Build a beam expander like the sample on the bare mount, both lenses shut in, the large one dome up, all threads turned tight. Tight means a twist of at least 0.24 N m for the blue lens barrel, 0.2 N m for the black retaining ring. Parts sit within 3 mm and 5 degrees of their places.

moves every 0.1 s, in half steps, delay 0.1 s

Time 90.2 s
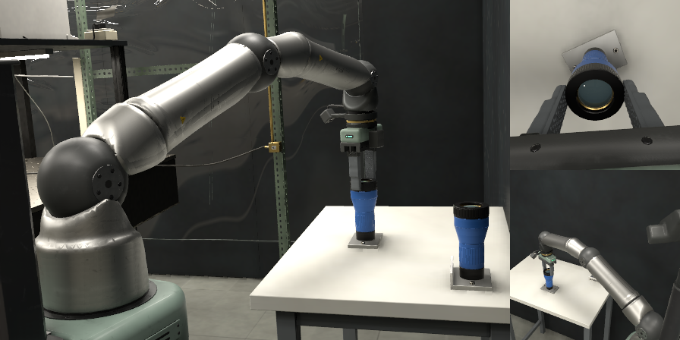C509 R554571602500600500567500575058e498500532

R500498500500608500500
R500498500500608500500
R500498500500608500500
R500498500500608500500
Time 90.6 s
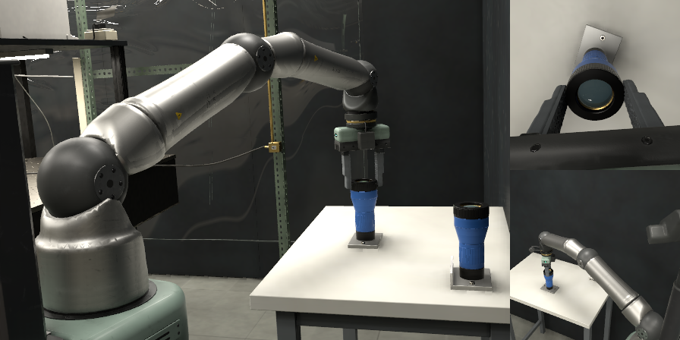C509 R554571602500600500600500501058e495499534

R500498500498602501510
R500498500498564501500
hold
R499502498500502500500
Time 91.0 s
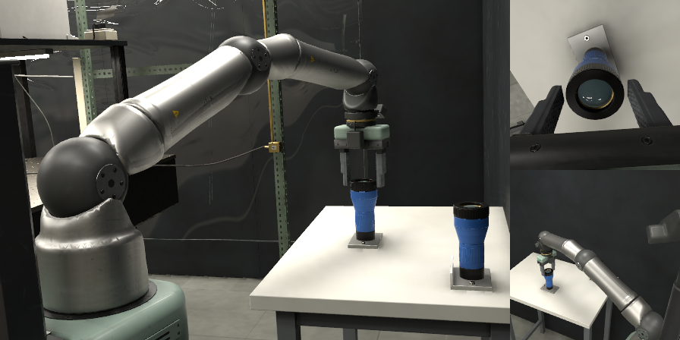C509 R554570602500600500584500445068e494500536

R500502500500494500500
R500500500500462500500
R500502500500428500500
R499500498500412500500
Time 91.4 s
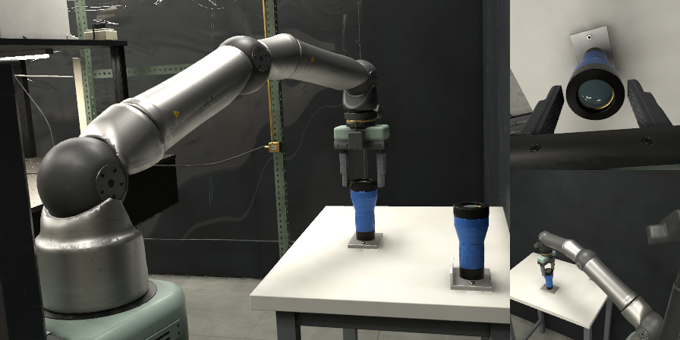C509 R554570602500600500593500463068e494500535

R498500501500410500500
R500500500500410500500
R502500499500410500500e514498489
R502498499500410500500
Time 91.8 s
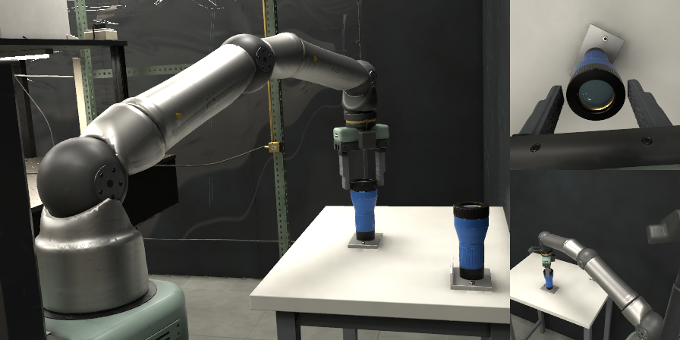C509 R554571602500600500595500530068e495500534

R500498500500418500500
R498500501500450500500
R498500501500482500500
R500500500
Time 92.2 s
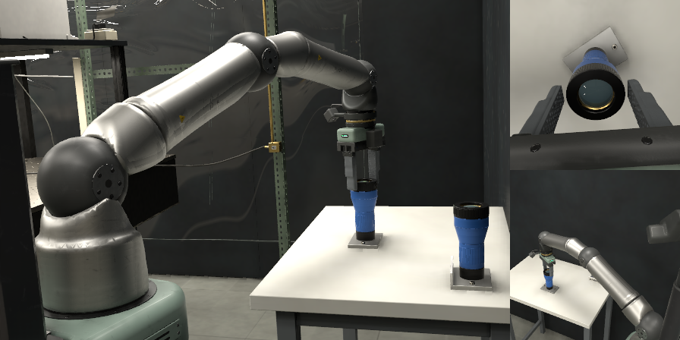C509 R554570602500600500570500571068e497499532

hold
R500500500500500500483
hold
hold
